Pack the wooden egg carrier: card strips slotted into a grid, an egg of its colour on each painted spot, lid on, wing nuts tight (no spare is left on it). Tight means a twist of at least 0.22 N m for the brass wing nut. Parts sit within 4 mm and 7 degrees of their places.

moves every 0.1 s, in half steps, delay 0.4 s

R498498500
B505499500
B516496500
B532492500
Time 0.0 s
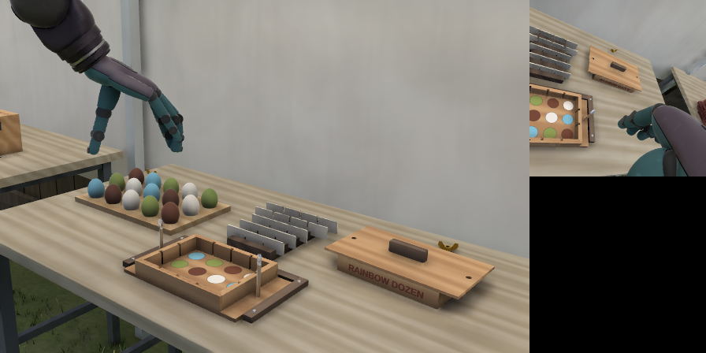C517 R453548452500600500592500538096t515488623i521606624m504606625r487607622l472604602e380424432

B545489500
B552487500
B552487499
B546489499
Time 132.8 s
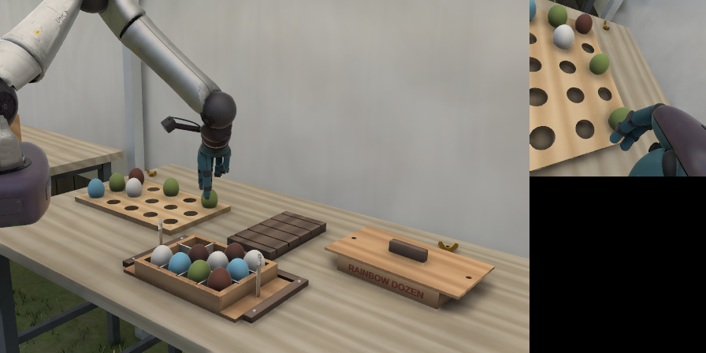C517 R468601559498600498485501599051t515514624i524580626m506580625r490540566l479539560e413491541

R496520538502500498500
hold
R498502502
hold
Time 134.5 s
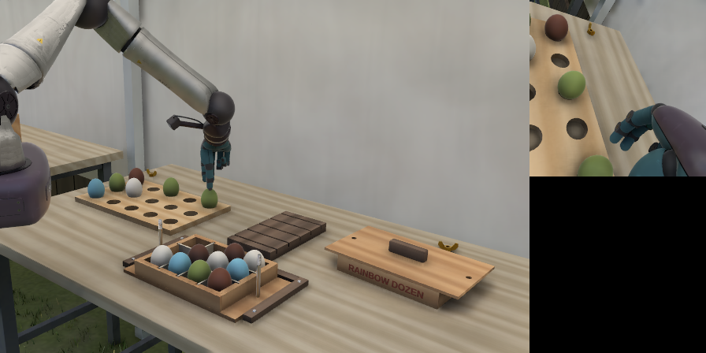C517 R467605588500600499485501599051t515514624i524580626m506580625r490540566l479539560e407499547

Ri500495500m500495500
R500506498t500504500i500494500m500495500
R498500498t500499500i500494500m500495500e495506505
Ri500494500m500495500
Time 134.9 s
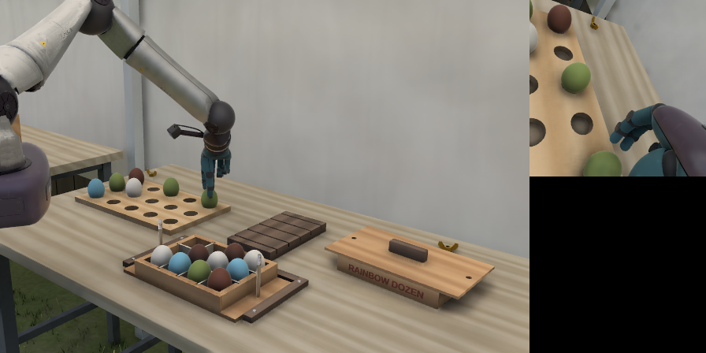C517 R467611588500600499485501599050t515515625i524579626m506579625r490540566l479539560e410502549

Rt501505499i499498499m500499499
Rt501511498i499498499m500499499r500500498l500501498
Rt502515498i499497499m500497499r500500497l501500497
Rt501513498i499495499m500496499l501500497
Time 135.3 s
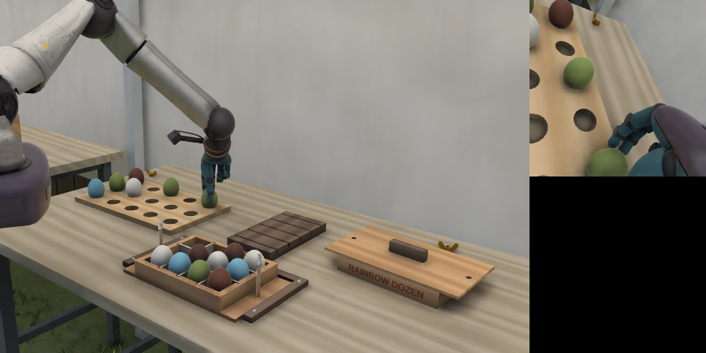C517 R467614588500600500485500599040t515518625i524572626m506573625r490540566l479539560e410504549

Ri499494499m500494499r500500497l501500497
Rr500500497
R500494498l500500498
R499480496r500500497l500500498
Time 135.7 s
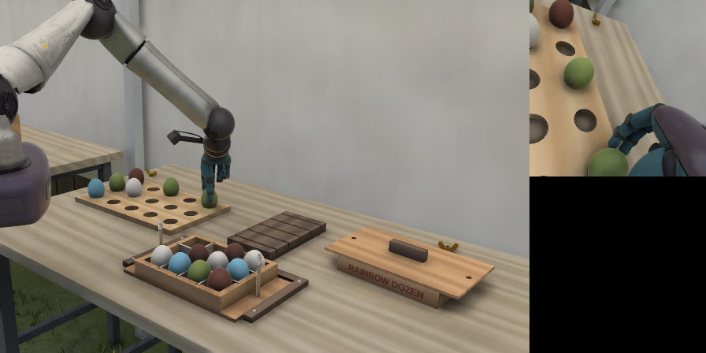C517 R467614588500600500485500599038t515519624i524572625m506573625r490540564l479539558e410504549

R500466490
R505450458r500501497l500501498
R511444422500500502500e502456475
R517452385499500504500e518456469
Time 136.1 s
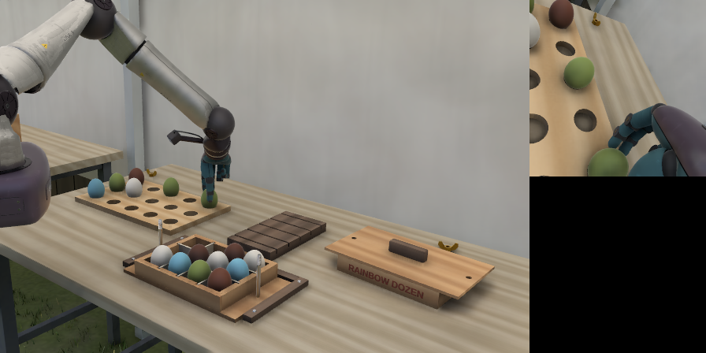C517 R467614588500600500485500599038t515520624i524572625m506572625r490540561l479539555e410504549

R519468360r499501498l500501499e532466468
R521480348499500504500e543472465
R521488341499500504500e552480466
R521488341r500502499l500501499e557488464
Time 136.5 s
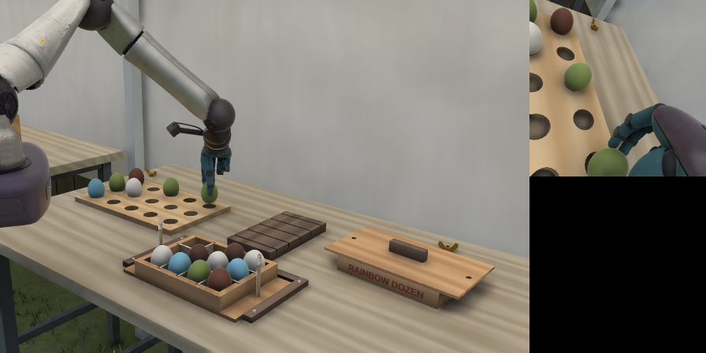C517 R468608585500600500485500599038t515520624i524572625m506572625r490541558l479540553e409498547

R521490339499500504500e561494463
R521490341e566498458
R521490341499500504500e570502455
R522492343499500504500e573508452
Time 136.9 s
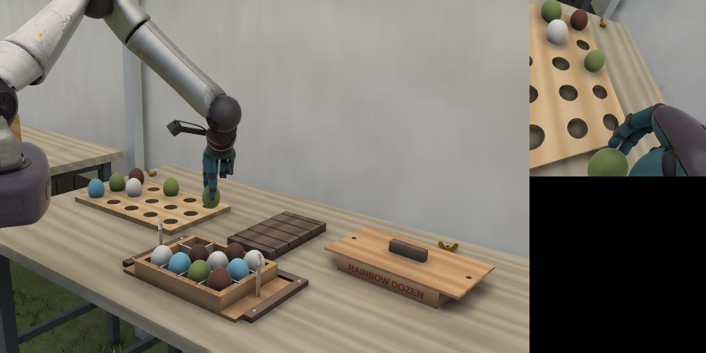C517 R471603562498600500485500599038t515520624i524572625m506572625r490542556l478541552e416493541

R521498350499500504500e575516452
R516510380e567522460
R509520416e553526471
R504518454498500502500
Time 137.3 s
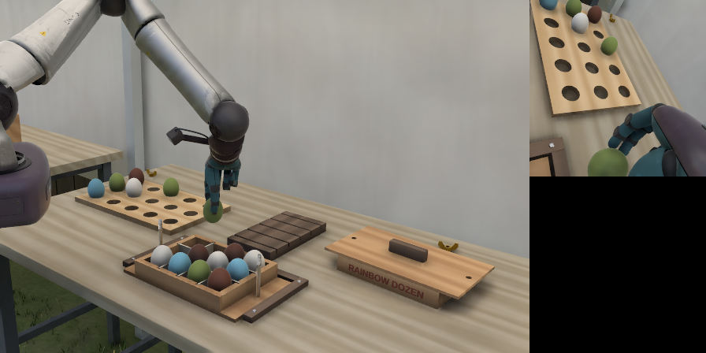C517 R475601532496600499485500599038t515520624i524572625m506572625r490543556l478542551e427492534

R501510479
hold
hold
hold
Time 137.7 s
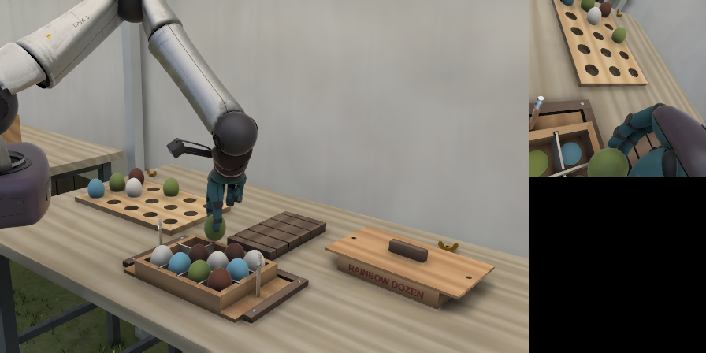C517 R478602511494600499485500599038t515520624i524572625m506572625r490543556l478542551e438495527

hold
hold
R498500500
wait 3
R502514498
R502530498
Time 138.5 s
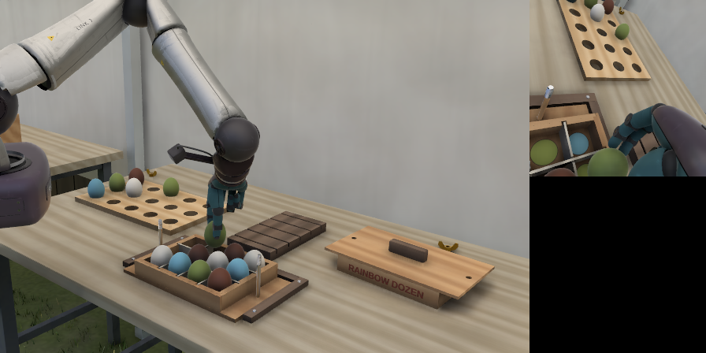C517 R479604508493600499485500599038t515520624i524572625m506572625r490543556l478542551e440496526

R501542496
R499544496
R499532496
R500518498t500509498i500495499m500495498e509518504
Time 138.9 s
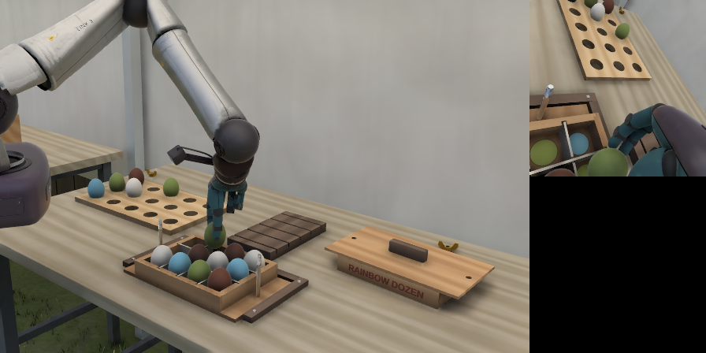C517 R479604509493600499485500599038t515520624i524572625m506572625r490543556l478542551e440497526

Rt500503500i500498500m500498500
R500500498t500499500i500501500m500501500
R500498498t500497500i499503500m500503500
Rt500496500i499504500m500504500
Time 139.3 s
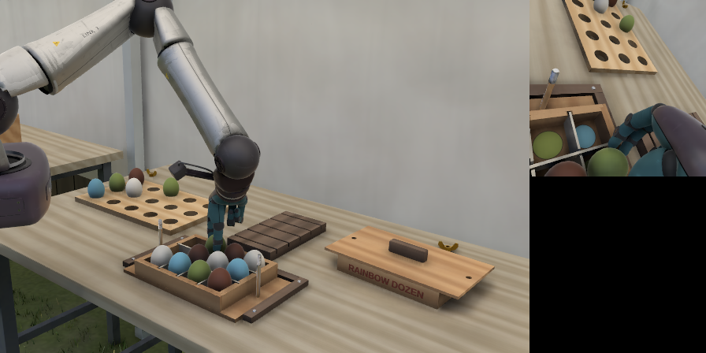C517 R479611508493600499485500599038t515520624i524572626m506572626r490543556l478542551e443501526

Rt500497500i500503500
Rt500499500m500502500r500498504l500499503
hold
Rt500501500r500498507l501498506
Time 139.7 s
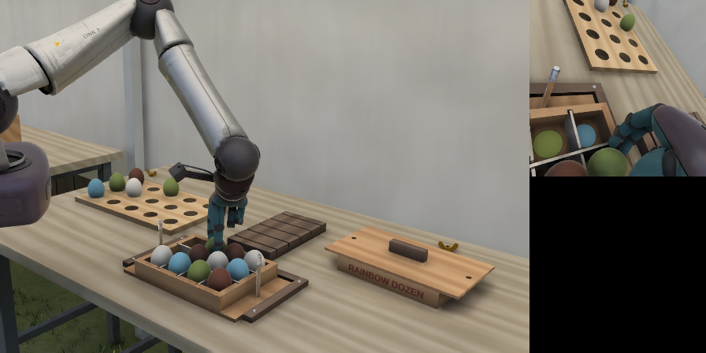C517 R479612508493600498485501599042t515517624i524574626m506574626r490543556l478542551e444502527

R498486498r500500504l501499503
R496464501r500500504l500500502
R490442519r500500502l500500502
R477430550502500498500r500500502e435444519
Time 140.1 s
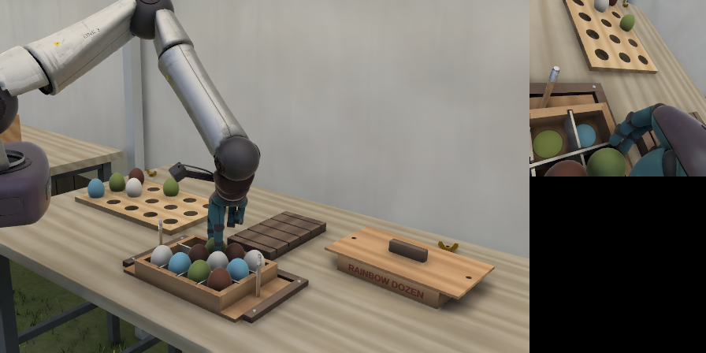C517 R479612508493600499485500599046t515516624i524577626m507577626r490542559l478541553e444502527

R463438589t500498500i500503500m500503500r500500502e413444534
R451458618502500498500l500500501e401452543
R445478636502500498500t500498500r500499501e400464546
R440492643502500498500r500499501e403474543
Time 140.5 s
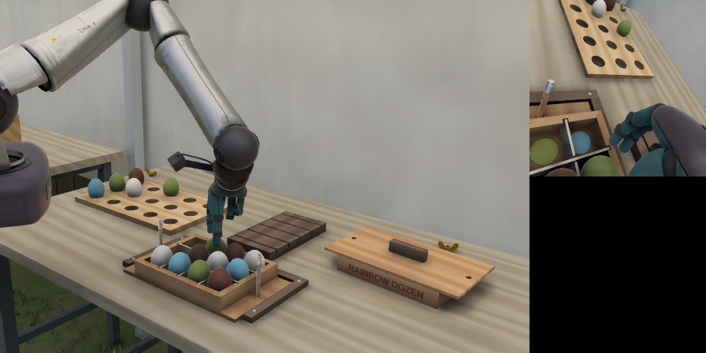C517 R478606510493600499485500599046t515516624i524577626m507577626r490541564l478540557e441498526

R439500645502500498500l501499501e406480538
R437502646502500498500e411486533
R439504645501500496500e414492530
R439502645e418496527
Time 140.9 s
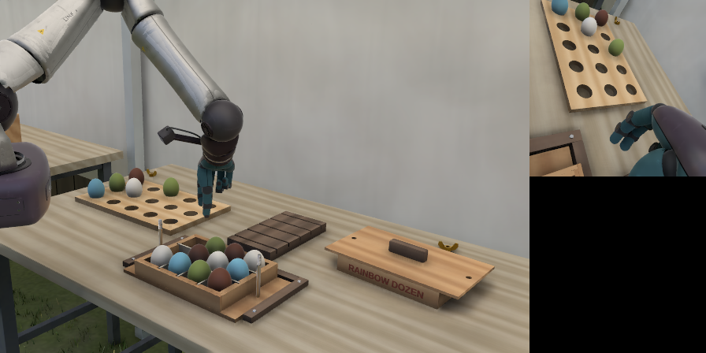C517 R471599530495600499486500599050t515515624i524580626m507580626r490541566l478540559e426490533

R439502645e424502526
R439502645502500498500e430508524
R439504645e434514523
R439502645501500496500e438520524
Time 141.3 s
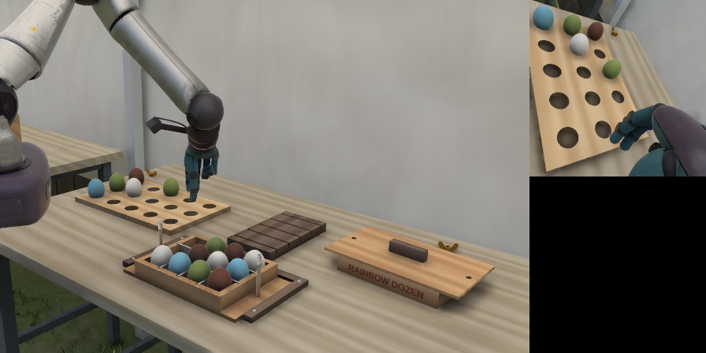C517 R460600555497600499485500599051t515514624i524580626m507580626r490540566l479539559e410487539

R440504643e444524525
R440506643e450530526
R448512623503500497500e461536525
R460520593
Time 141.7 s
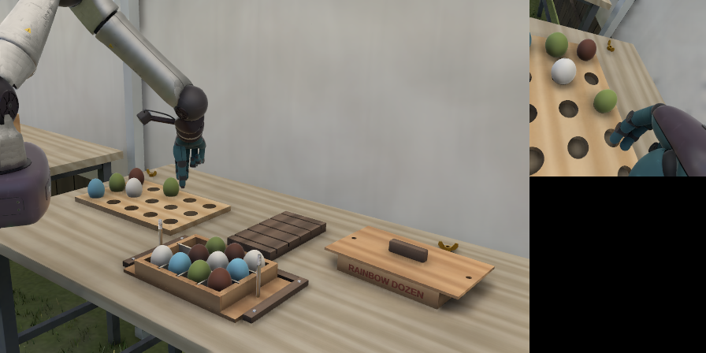C517 R450601580498600499485501599051t515514624i524580626m507580626r490540566l479539559e398488543

R474522555502500498500
hold
R495506507
hold
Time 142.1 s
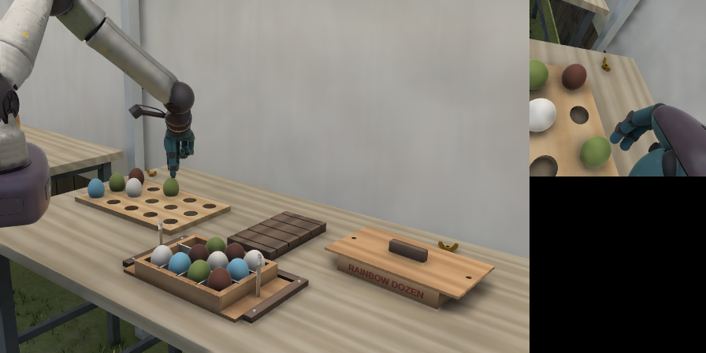C517 R442602601499600499485501599051t515514624i524580626m507580626r490540566l479539559e389493547

hold
hold
R500514498
R500530498
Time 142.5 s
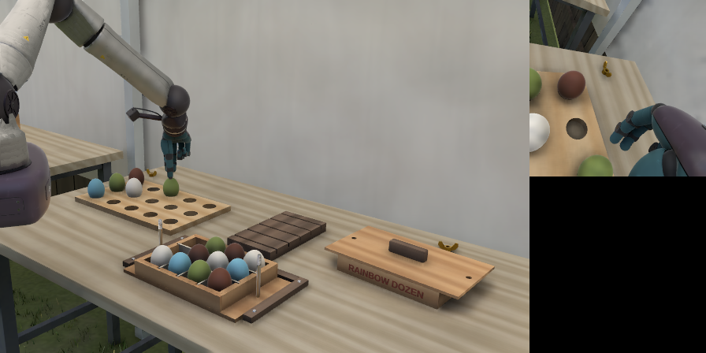C517 R439605609500600499485501599051t515514624i524580626m507580626r490540566l479539559e388496550

R500544498
R500544498t500505500i500495500m500494500
R500532498
Rt500505500i500495500m500494500
R500506498502500500500t500504500i500494500m500494500
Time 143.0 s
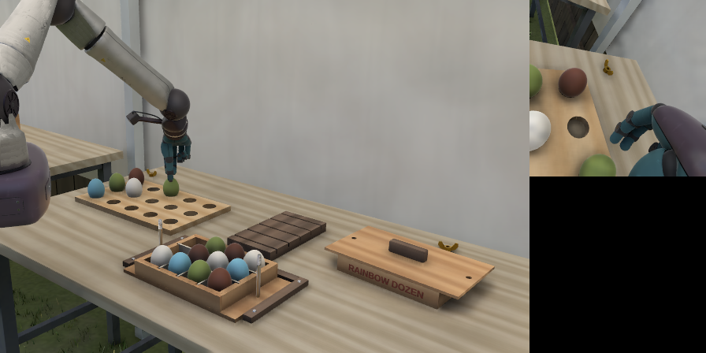C517 R439608609500600500485500599051t515514624i524580626m507580626r490540566l479539559e388498550

R500500498t500499500i500494500m500494500
Ri500494500m500499500
Rt500504499i500498499m500498499
Rt501510499i499498499m500497499r500500498l500500499
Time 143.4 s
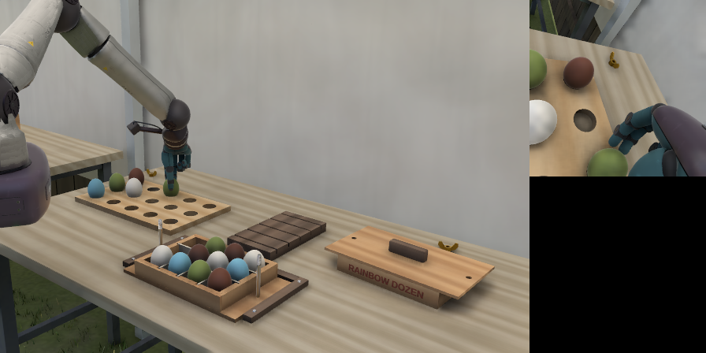C517 R439614609500600500485501599041t515518624i524574626m507574626r490540566l479539559e390501552

Rt501514498i499496499m500495498r500500497l500500497
Ri499495499l501500497
R500496498i499493499m499493498r500500497
R499486496r500500497l501501498
R499472496l500500498e488488494
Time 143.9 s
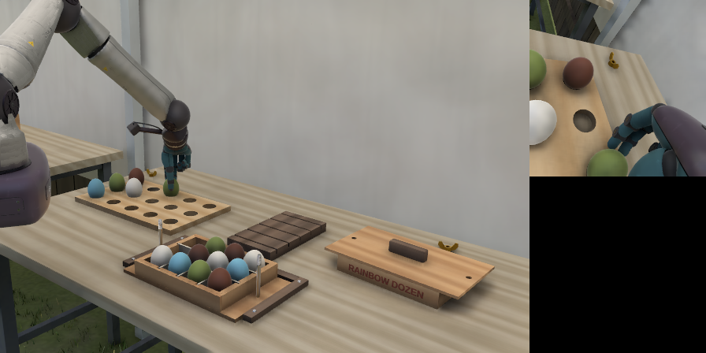C517 R439614609500600500485500599039t515518624i524572625m507572626r490540566l479539559e390501552

R502454475m500494498r500500497l500500498
R509440442500500502500r500500497l500500498
R520438401
R528450371498500502500r500501497l500501498e516440462
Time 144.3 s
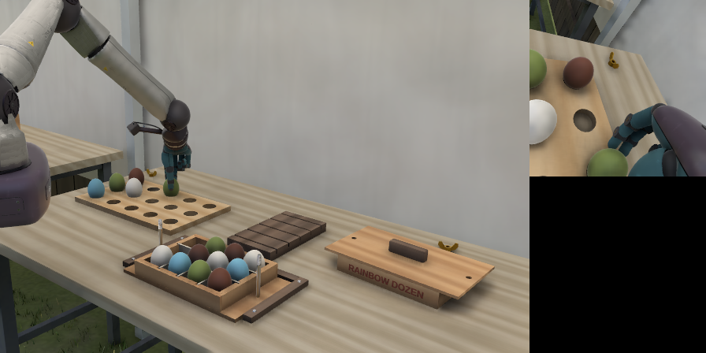C517 R439614609500600500485500599038t515519624i524571626m506571625r490540563l479539556e390501552

R532464351498500502500e523448464
R534474343499500504500e532458468
R533478341r499501499l500501499e540464468
R533480339e546468469
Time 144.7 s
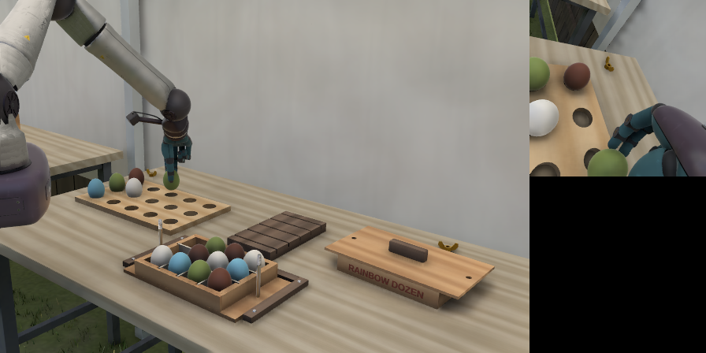C517 R441605601500600500485500599038t515519624i523571626m506571625r490540559l479540553e390494548

R533480339498500502500e550474468
R533480339t500512498r500502499l500501499e556478469
R533480341499500504500e562484467
R533480341e569490468
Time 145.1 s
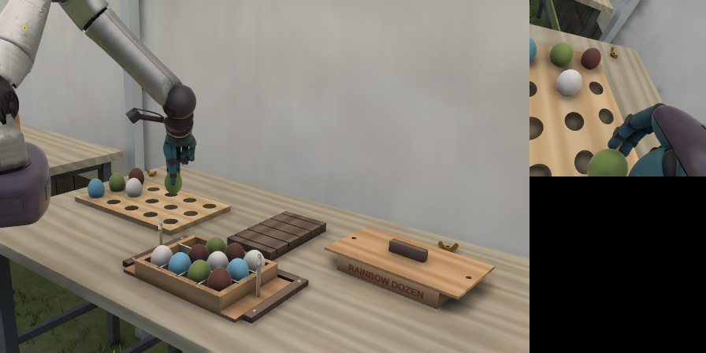C517 R446600576498600500486500599038t515519624i523571626m506571625r490541557l478541552e394485542

R533482341499500504500e576496466
R535484338e583504467
R534498343499500504500e595518468
R530522352e608538469
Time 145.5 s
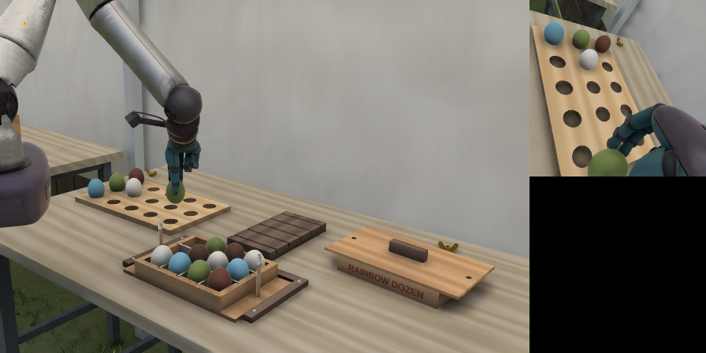C517 R452596549497600500486500599038t515519624i523571626m506571625r490543556l478542551e404481536

R524542380e603550476
R514556419498500502500
R507550457
hold
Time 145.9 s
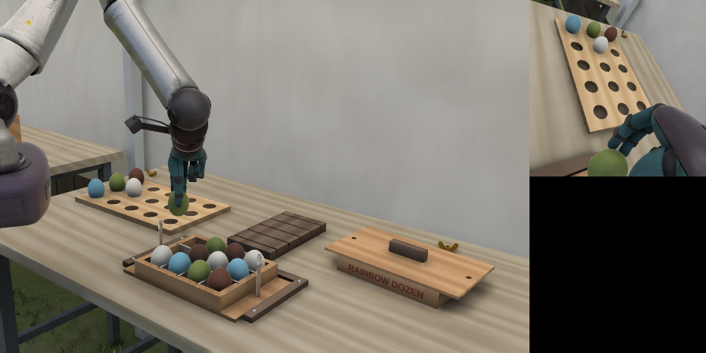C517 R458594522495600500486499599038t515519624i523571626m506571625r490543556l478542551e417481530

R501512494
hold
hold
hold
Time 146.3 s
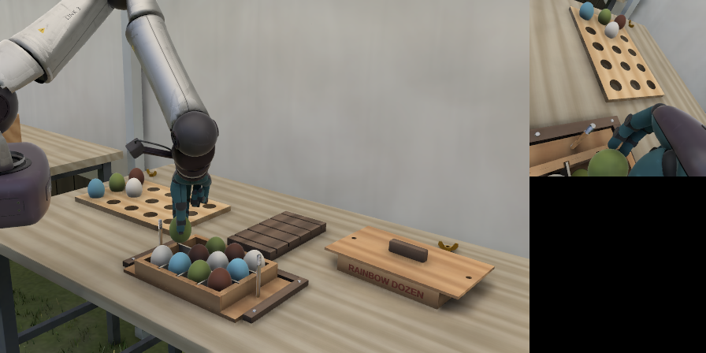C517 R461602506494600500486499599038t515519624i523571626m506571625r490543556l478542551e433489527

R498516498
R498532498498498500500
R498544498
R498542498e524536505
R498530498e518530506
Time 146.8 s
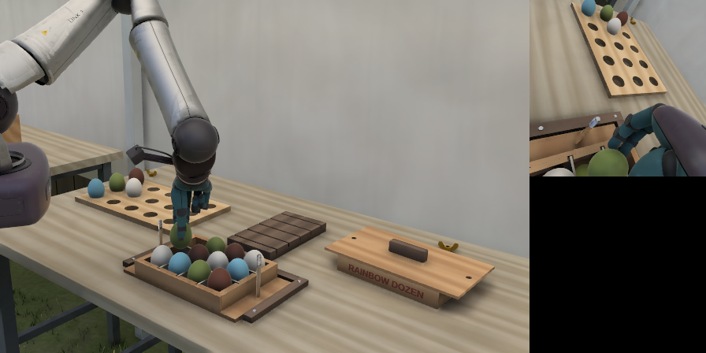C517 R462604506494600499486500599038t515519624i523571626m506571625r490543556l478542551e434491527

R500518498t500509499i500496499m500496499
R500506498t500503500i500498500m500499500
Rt500499500i500501500m500501500
Rt500497500i500503500m500503500
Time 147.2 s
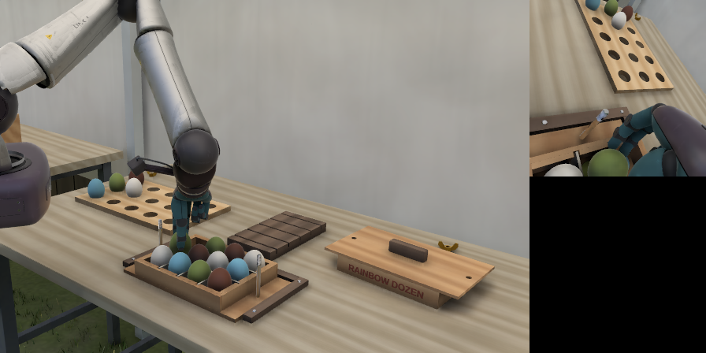C517 R461610506493600498485501599038t515519624i523571626m506571625r490543556l478542551e437495528

Rt500496500i500504500m500504500
hold
Rt501500500i500504500m500503500r500499504l500498503
Rt500501500i500502500l500499503
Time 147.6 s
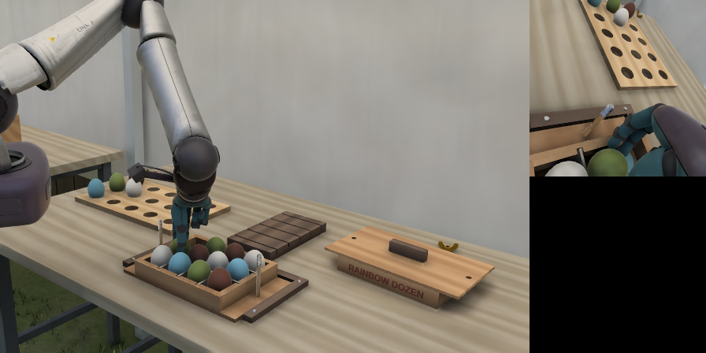C517 R461612506493600498485501599039t515518625i524572626m506572626r490543556l478542551e439497528

Rt500502500r500498507l501498506
R498486498l501499503
R498464498r500501503
R487438513r500500502l500500502
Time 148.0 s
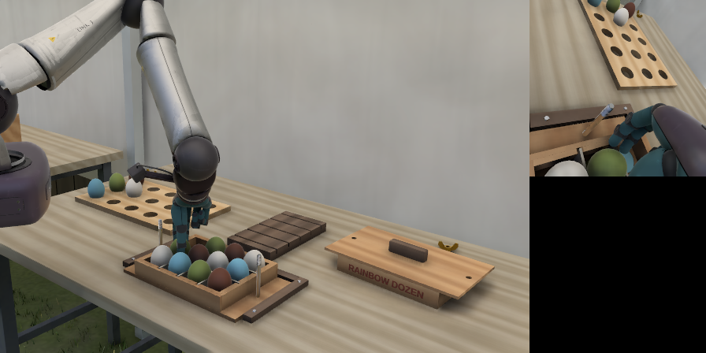C517 R461612506493600498485501599047t515514625i524576626m506576626r490543557l478542551e439497528

R468418538502500500500r500500502e417428507
R446420570502500498500e386420514
R426440597r500500501l500500502e369426518
R411464615502500498500t500498500i500502500m500503500r500499501e366438516
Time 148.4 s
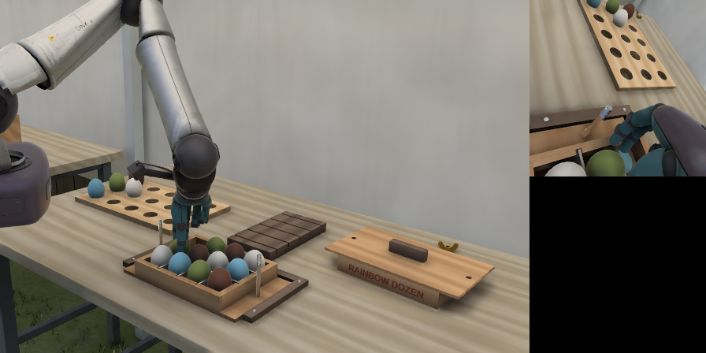C517 R461610506493600498485501599046t515516625i524577626m506577626r490541563l478540556e437495528

R404486620e370452515
R403496623502500498500t500498500l501499501e377462510
R403502623e384470504
R401504625502500498500e391474498
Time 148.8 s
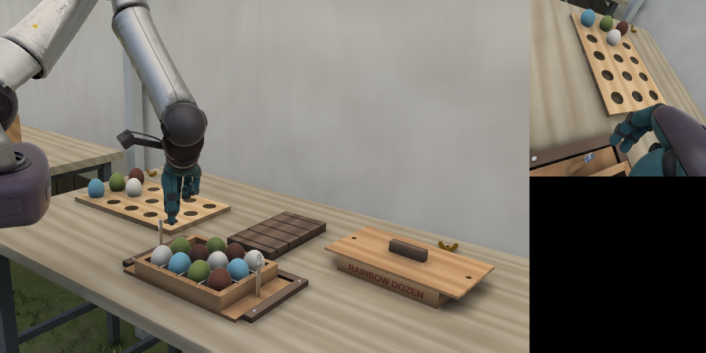C517 R456599514494600499485500599046t515516625i524577626m506577626r490541565l478540558e421483530

R401504623e396480495
R401504623502500498500e404486491
R403504623e410492492
R401504625502500498500e418496492
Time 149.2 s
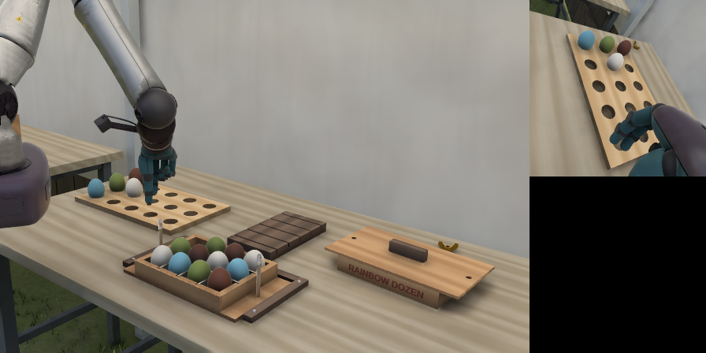C517 R440596534496600499485500599050t515515624i524579626m506580626r490540566l479539560e399476532

R401502625502500498500e425502495
R401502625
R403504625502500498500
R405508622
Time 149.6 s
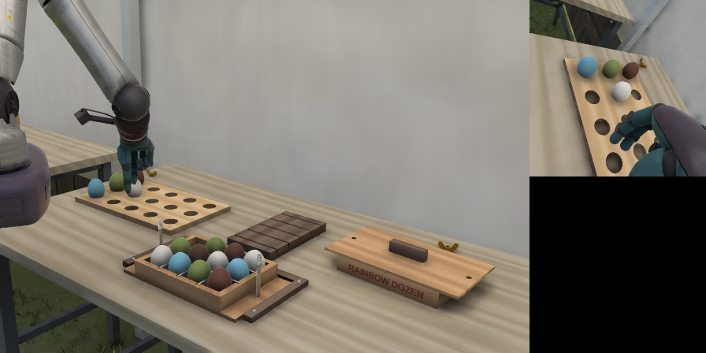C517 R422598559497600499485501599050t515514625i524579626m506580626r490540566l479539560e383473531

R406514620502500498500
R419524603503500497500
R441534573
R466534541502502498500
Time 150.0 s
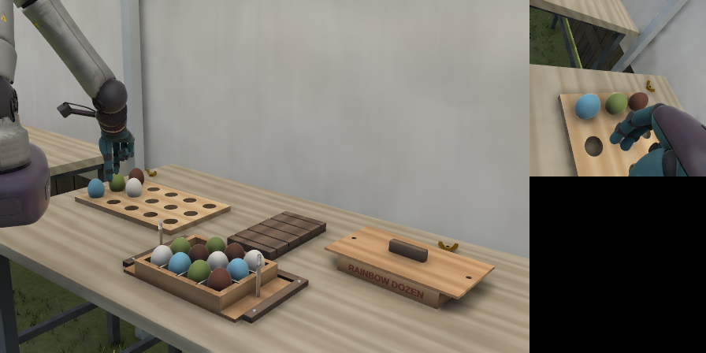C517 R405598580498600499485501599050t515514625i524579626m506580626r490540566l479539560e371474530

R484522518
hold
hold
R502500498
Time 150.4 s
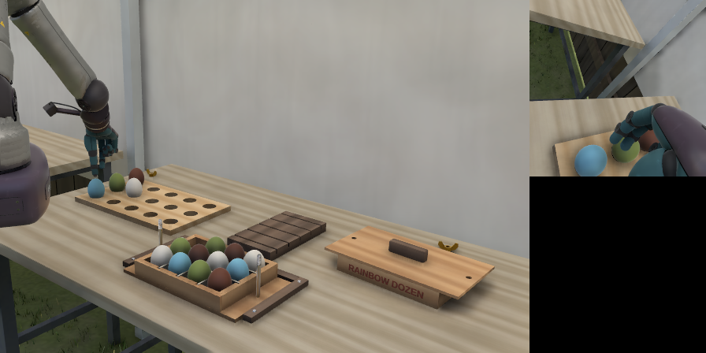C517 R392602598500600499485501599050t515514625i524579626m506580626r490540566l479539560e365479534

hold
hold
hold
hold
